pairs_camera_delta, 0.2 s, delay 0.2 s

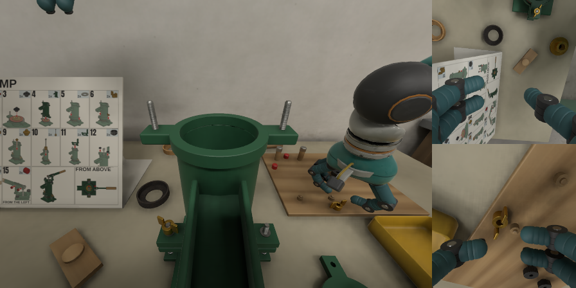R 273 111 338, 25 73 64, -58 -41 70, 30, tips 0 -24 129, 12 23 130, -12 23 130. L -204 -170 169, 0 87 50, 4 50 -87, 42, tips 0 30 145, 12 -29 146, -12 -29 146. Base. Head 0 30. Camera 310, 0 -87 -50

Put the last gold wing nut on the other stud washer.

R: position x=-1 y=+7 z=+3 rotation rx=+0.1 ry=-0.4 rz=-0.1 grip=+1 thumb thumb_x=+0 thumb_y=+0 thumb_z=+0 index index_x=+0 index_y=+1 index_z=+0 middle middle_x=+0 middle_y=+0 middle_z=+0 | L: position x=+0 y=+0 z=+0 grip=+1 thumb thumb_x=+0 thumb_y=+0 thumb_z=+0 index index_x=+0 index_y=+0 index_z=+0 middle middle_x=+0 middle_y=+0 middle_z=+0 | base forward=+0 left=+0 turn_left=+0.0
